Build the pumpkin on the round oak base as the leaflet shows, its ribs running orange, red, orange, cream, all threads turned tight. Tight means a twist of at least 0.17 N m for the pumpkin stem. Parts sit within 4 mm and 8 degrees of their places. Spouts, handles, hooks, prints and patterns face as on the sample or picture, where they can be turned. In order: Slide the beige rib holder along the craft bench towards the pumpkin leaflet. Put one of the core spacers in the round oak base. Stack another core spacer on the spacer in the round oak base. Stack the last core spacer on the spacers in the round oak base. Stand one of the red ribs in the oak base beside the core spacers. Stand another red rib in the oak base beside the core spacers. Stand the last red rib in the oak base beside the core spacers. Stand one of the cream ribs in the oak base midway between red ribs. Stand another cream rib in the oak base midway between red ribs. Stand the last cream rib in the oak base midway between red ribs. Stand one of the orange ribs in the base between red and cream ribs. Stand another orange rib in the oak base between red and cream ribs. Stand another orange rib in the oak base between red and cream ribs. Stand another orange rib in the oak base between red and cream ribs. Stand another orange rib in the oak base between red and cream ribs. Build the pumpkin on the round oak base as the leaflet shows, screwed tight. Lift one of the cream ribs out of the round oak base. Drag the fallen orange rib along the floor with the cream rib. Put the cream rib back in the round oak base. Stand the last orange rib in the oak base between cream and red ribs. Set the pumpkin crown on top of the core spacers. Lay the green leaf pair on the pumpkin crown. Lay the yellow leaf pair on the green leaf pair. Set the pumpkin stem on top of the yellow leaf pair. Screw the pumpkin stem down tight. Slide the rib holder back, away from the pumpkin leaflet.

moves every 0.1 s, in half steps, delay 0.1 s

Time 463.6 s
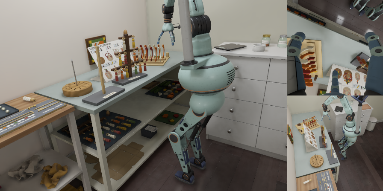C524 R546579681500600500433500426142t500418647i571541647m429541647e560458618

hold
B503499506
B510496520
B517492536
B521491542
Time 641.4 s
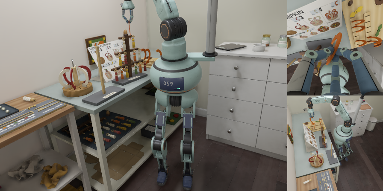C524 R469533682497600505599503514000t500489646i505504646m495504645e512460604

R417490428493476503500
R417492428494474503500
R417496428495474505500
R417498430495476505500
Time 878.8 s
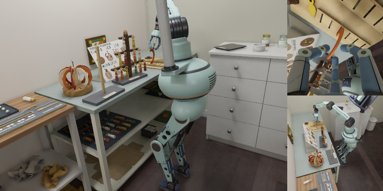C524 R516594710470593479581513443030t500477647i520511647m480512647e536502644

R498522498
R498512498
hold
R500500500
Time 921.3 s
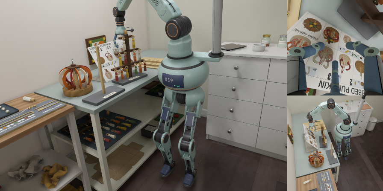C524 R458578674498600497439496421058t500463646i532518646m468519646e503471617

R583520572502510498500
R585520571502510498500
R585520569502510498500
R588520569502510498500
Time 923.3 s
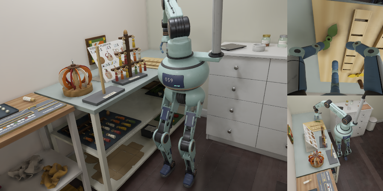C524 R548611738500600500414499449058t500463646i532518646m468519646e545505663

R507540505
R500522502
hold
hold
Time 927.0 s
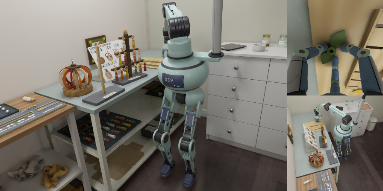C524 R550627741500600500416500446032t500471646i519511647m482511647e547519667

Ri495497500m504497500
Ri495497500m505497500
Ri495497500m505497500
Ri495496500m505497500
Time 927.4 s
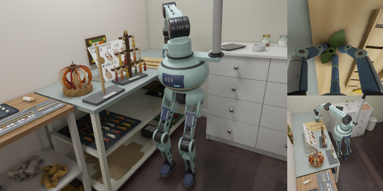C524 R550627741500600500416500446025t500471647i514509647m487508647e547519667

Ri495496499m505497499
Ri495496499m505497499
Ri495497500m505497500
Ri496497500m502498500
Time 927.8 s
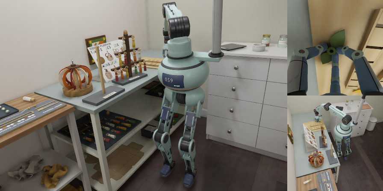C524 R550627741500600500416500446017t500471646i509505647m491506647e547519667

Rt500505499i495497497m505497497
Rt500510496i489494492m511494492
Rt500515495i485491489m515491489
Rt500514495i486492490
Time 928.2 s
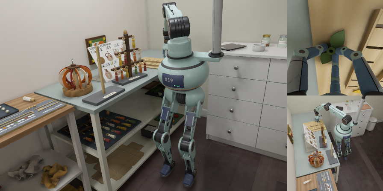C524 R550627741500600500415500447013t500472646i506504645m494505645e547519667

Rt500513495i488492491m512491491
Rm511491492
Ri489492492
hold
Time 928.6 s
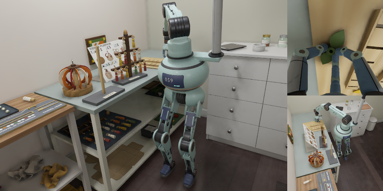C524 R550627741500600500416500447012t500472646i506504645m494505645e547519667

hold
R500498500
R500490500
R500482500i490491492m510490492
R500474500
R500472502
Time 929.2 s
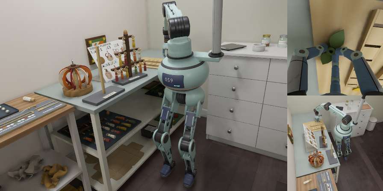C524 R550625741500600500416500447012t500472646i506504645m494504645e547517667

R500478500
R500486500
hold
hold
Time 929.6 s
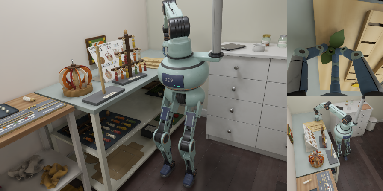C524 R550620741500600500416500447012t500472646i506504645m494504645e547514666

R500500500t500510497i495494497m505493496
hold
R498490498t500511496m505492496
R498474498
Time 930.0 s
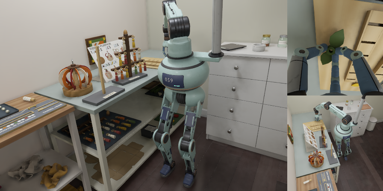C524 R550620741500600500416500447013t500472646i507504646m494504645e547513666

R486454490
R469436475500504500500
R450428461498508498500
R436430451498510498500t500512496i493493495m506492495
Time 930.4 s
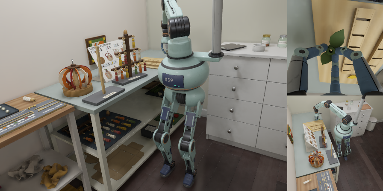C524 R543607736500600500414500449013t500472646i507504646m493504645e543501661

R429438446498512498500t500513495i492492494m507491494
R424444443496514499500t500514494i491492493m509489492
R422448442496516499500t500515494i491491493m510489492
R419454440496518499500i491492493
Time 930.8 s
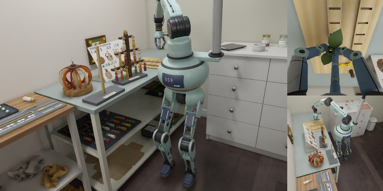C524 R527595723501600499409501458012t500472646i506503645m494504645e533487651

R417458439496518499500t500514495m509489493
R417458439496520499500
R417460439495520497500
R417462437495520497500
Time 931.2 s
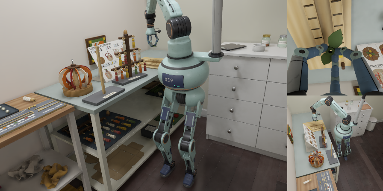C524 R509586710503600496404501472012t500472646i506503645m494504645e524478641

R416464435498520498500i492492494m508489493
R417466437498520498500
R416468435498522498500
R418470434498522498500
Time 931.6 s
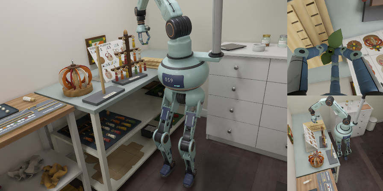C524 R493579697504600495401503485012t500472646i506502645m494503645e518473632

R418468432498522498500
R418468432498520498500
R417470430498520498500t500515494i493493495
R419472430498522498500
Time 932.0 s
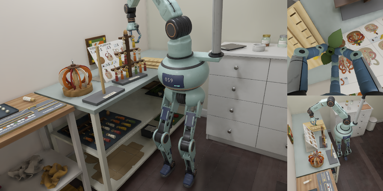C524 R475572683504600493400504501012t500472646i506502645m494503645e511469622

R419472430500522498500
R419472428500520498500
R421474428500520498500
R423476427500520500500
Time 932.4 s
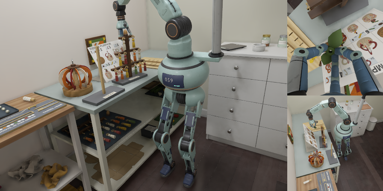C524 R457566667505600493402506517012t500472646i506503645m494503645e505467613

R421476426500522500500
R423476425502520500500
R422476423502520500500t500514494i495494496m506489494
R424478423502520500500t500512495i497495497m504491495
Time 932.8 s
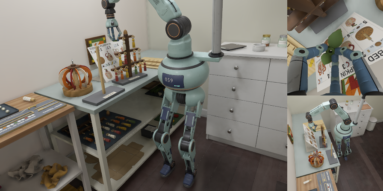C524 R440561651505600493406507532012t500472646i506503645m494503645e499467604

R424480421502520500500t500511496i498496498m503492496
R425480419502520500500t500513496i497495498m505492496
R426482421502520500500t500513495i498495498m504492496
R426484421502520502500
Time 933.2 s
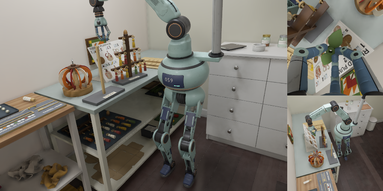C524 R422556631505600495413507548013t500472646i507503645m493504645e492469595

R425486419502518502500t500514495i495494497m506490495
R425488417502518502500t500513495i496494497m505491496
R425492417502518502500t500514495i494493496m507490495
R425494419504518501500t500515494i493492494m508489493
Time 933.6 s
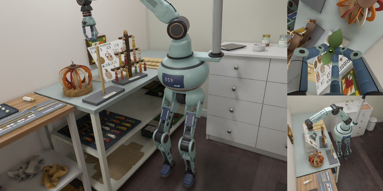C524 R408553615504600497419505559013t500472646i507503646m493504646e486473590

R425500419504516499500i492492494m509488492
R426508421502516502500t500513495i494493496m507489494
R426520421502514502500t500515494i493493494m508488492
R428530424502512502500m508488493
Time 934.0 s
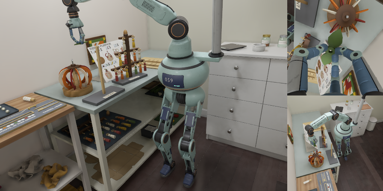C524 R391554598504600499427503569012t500472646i506503645m494504645e475484583

R439542438500510502500i493493495
R455554456
R473554475500502500500
R488544490t500513495i496494497m505490495
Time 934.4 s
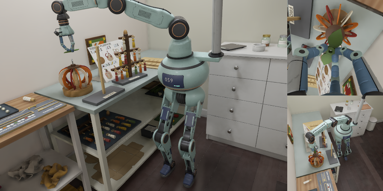C524 R379565585504600500432503573012t500472646i506503645m494504645e463505579

R498528498t500510496i498496498m504492496
R500512502
Rt500513495
hold
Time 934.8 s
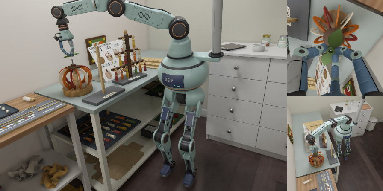C524 R379569585504600500432503573013t500472646i507503646m494504645e463506578

R500500500
R500502500500502502500
R500506500498506502500
R500510500498508500500
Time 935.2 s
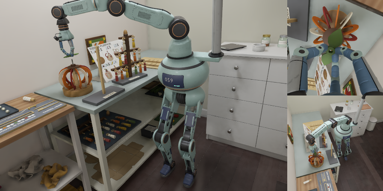C524 R379569585503600499433502574013t500472646i507503646m494504645e463505578

R500512502498508500500
R498512500498508502500
R500510500498510502500
R500510500
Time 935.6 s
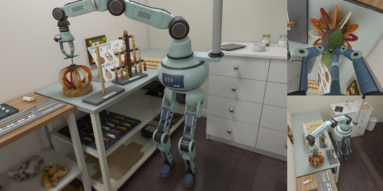C524 R379572585502600498438503579013t500472646i507503646m494504645e464504579

R500510500
R500512500500502500500
R500512500
R500510500
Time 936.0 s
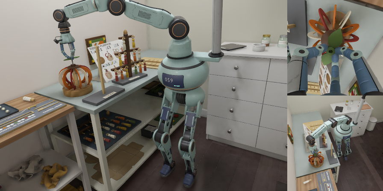C524 R379574585501600498439503580013t500472646i507503646m494504645e464504579

R500510500
R500510500
R500512500
R500512500
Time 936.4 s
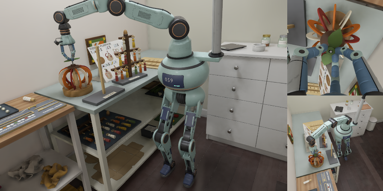C524 R378576585501600498439503580013t500472646i507503646m494504645e463505579

R500512500
R500500500t500514495i495495497m505490495
Ri494494496
hold
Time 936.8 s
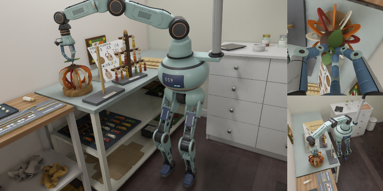C524 R379577585501600498439503579013t500472646i507503646m494504645e463505579

hold
Rm505489494
hold
R500502498t500511496i497496498m503491496
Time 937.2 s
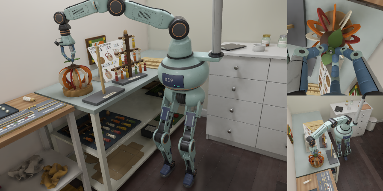C524 R378577585501600498439503579012t500472646i507503645m494504645e463505579

R500512498
R500524498t500512495
R500526500m504491496
R500522500
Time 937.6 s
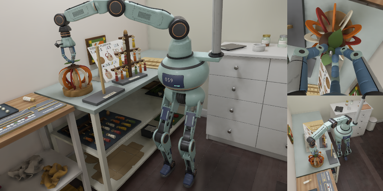C524 R378580585501600498439503579013t500473646i507504646m493505645e463506578

R500512500
hold
Rt500513495i495494496m506489494
Rt500514494i494493495m508488493
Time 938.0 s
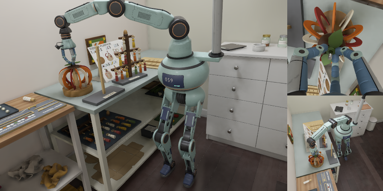C524 R378582585501600498439503579013t500473645i507504645m493505645e463506578

Rt500511496i495494496m507492495
Rt500504499i498498499m502497499
Rt500499500i501501500m499501500
Rt500497500i503502500m496502500
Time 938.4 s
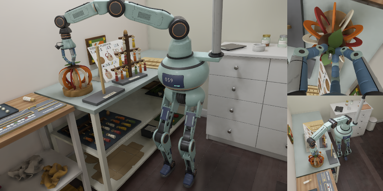C524 R378582585501600498439503579013t500472646i506504645m494505645e463506578

Rt500495500i505502500m495502500
Rt500482500i527515500m473514500
Rt500486500i531517500m470516500
Rt500494500i523513500m472515499
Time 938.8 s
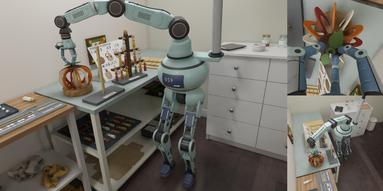C524 R378582585501600498439503579053t500457646i526515646m474515646e463506578

Rt500504500i507504500m491505500
Rt500507500i499500501m501499501
Ri497499501m505497502
Ri498499501
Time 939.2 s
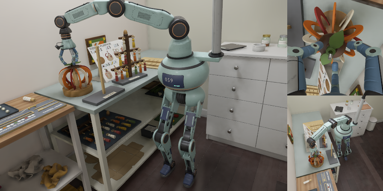C524 R378582585501600498439503579062t500462646i533519646m466520646e463506578

hold
Rt500500501
hold
R500496500
R500490500
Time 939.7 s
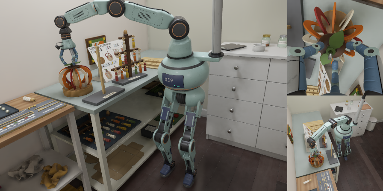C524 R378582585501600498439503579059t500463647i532519647m467519647e463506578

R500480500
R500474500
R500472500
R500474500
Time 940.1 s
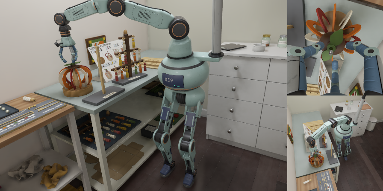C524 R378578585501600498439503579059t500463647i532519647m467519647e463505578

R500480500
R500488500
hold
hold
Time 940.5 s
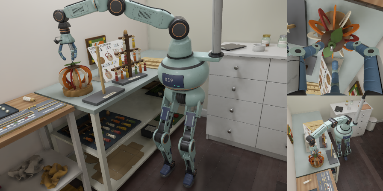C524 R379574585501600498439503580059t500463647i532519647m467519647e464504579

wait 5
R502502498502496502500
R504504497503492504500
R504510497502494502500
R502514498502498502500
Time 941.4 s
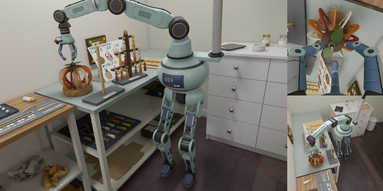C524 R379575585500600499437501577059t500463647i532519647m467519647e464502578

R500520500
R502522500
R500526500
R500524500500498500500
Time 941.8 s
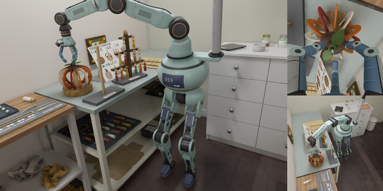C524 R379578585499600500436500577059t500463647i532519647m467519647e465502577

R500516500500494500500
R500506500500490500500
R500500498500484500500
R500500498500482500500
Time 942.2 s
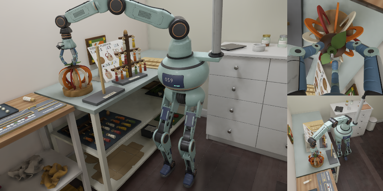C524 R379582585500600500432500574059t500463647i532519647m467519647e464503577

R498500500500484500500
R498500500500488500500
hold
hold
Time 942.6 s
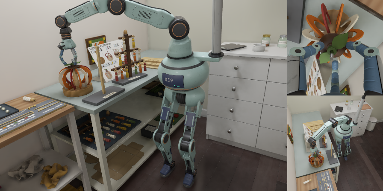C524 R379582585500600500425500566059t500463647i532519647m467519647e464504577

R502498500500506500500
R502494500500512500500
R500484500500510500500
R500472500
